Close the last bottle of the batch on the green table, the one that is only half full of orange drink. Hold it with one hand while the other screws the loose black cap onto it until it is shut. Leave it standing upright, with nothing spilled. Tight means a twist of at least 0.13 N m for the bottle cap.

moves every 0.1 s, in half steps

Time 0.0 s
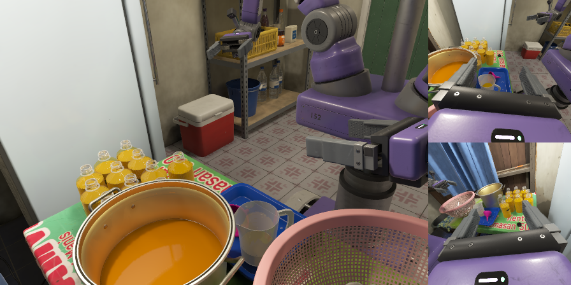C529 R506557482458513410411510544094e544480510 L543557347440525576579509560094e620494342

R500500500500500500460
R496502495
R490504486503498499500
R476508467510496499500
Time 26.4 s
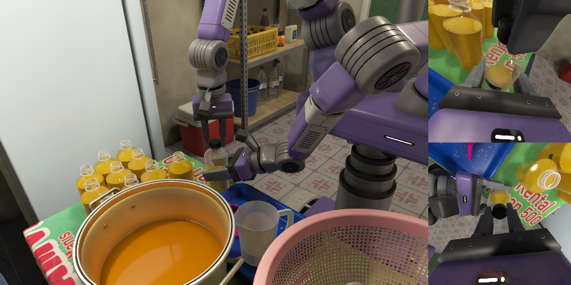C529 R497601420500600500400500495031e527481451 L492622422414537534537500593059e566535372

R500500500
R500500500500502500531 L500500500500498500535
hold
hold
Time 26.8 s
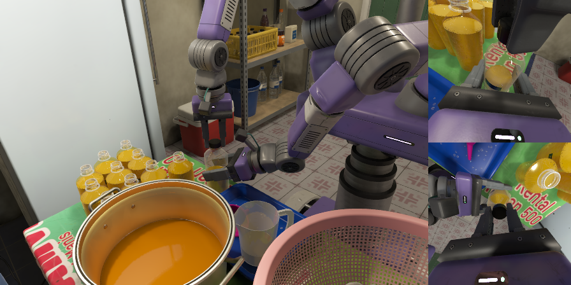C529 R497601420500600500400500496032e527481451 L492622422414537534537500593066e566535372

hold
hold
hold
hold
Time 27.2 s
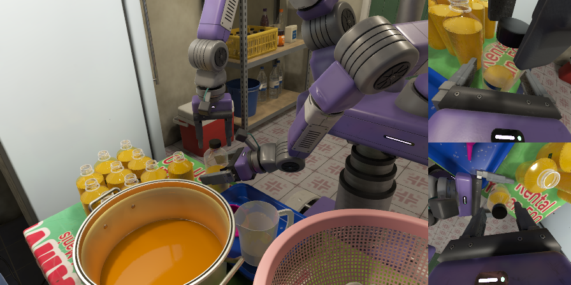C529 R497601420500600500400500496062e527481451 L492622422414537534536500593094e566535372

hold
hold
hold
L501500498
R500496500 L504498498
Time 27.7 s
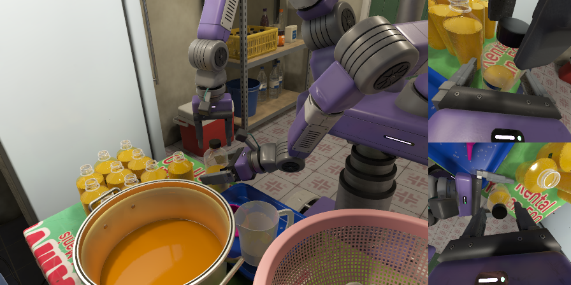C529 R497601420500600500400500496062e527481451 L492622422414537534536500593094e566535372

R500490500 L510496495
R500482500 L524490489
R500472500 L539482485
R498454506 L558474478
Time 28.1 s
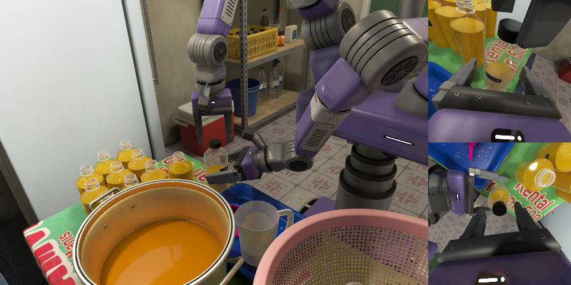C529 R497597420500600500400500496062e529479453 L497620420414537534536500593094e567532369

R495440516 L574468472
R487436535 L576468471
R480440549 L568470473
R479454553 L548478481
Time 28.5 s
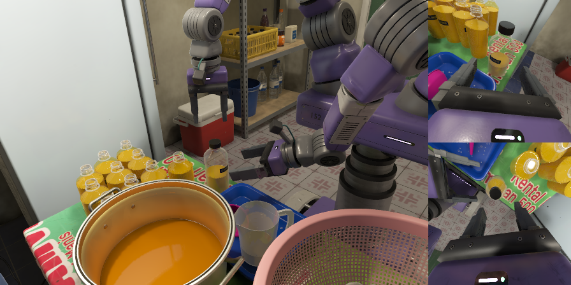C529 R494584426500600500400500496062e534473463 L513613414414537534536500593094e573524361

R483468548 L529488488
R486480536 L513496494
R490488522
R496496509
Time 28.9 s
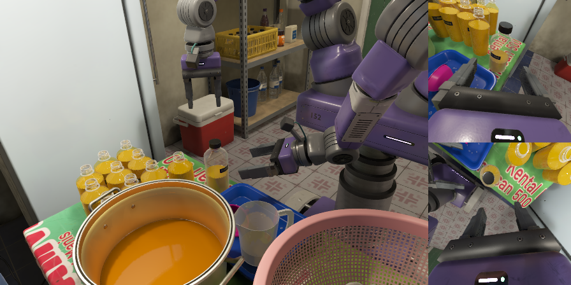C529 R491578434500600500400500496062e537471469 L517611412414537534536500593094e575522359

hold
hold
R500500500
hold
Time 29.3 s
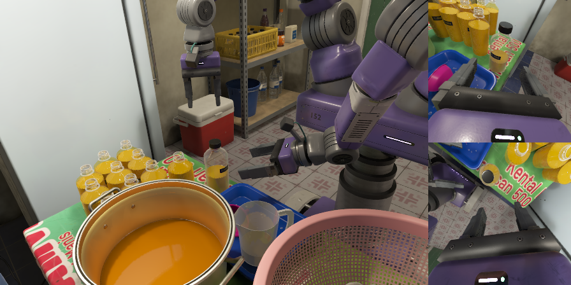C529 R491578435500600500400500496062e537471469 L517611412414537534536500593094e575522359

hold
hold
hold
hold
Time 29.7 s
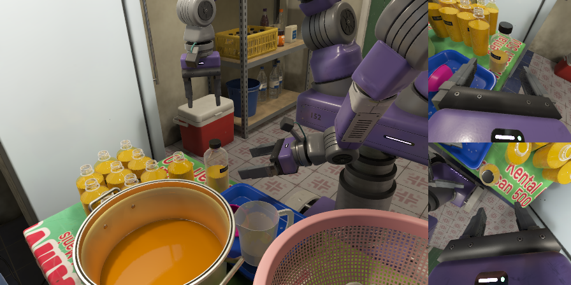C529 R491578435500600500400500496062e537471469 L517611412414537534536500593094e575522360

done
